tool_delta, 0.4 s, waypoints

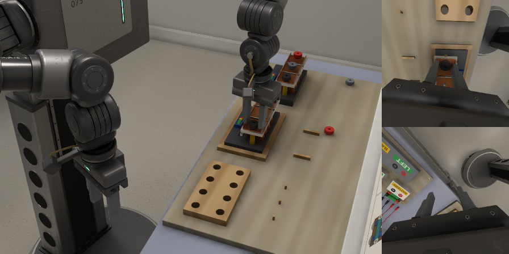R -169 758 767, 0 100 0, -64 0 77, 55. L 156 836 1147, 0 100 0, -83 0 55, 31. Base. Camera 949, 0 60 80, 100 1 0

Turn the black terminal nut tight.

R500500500 L500500499500500460486 B500500500
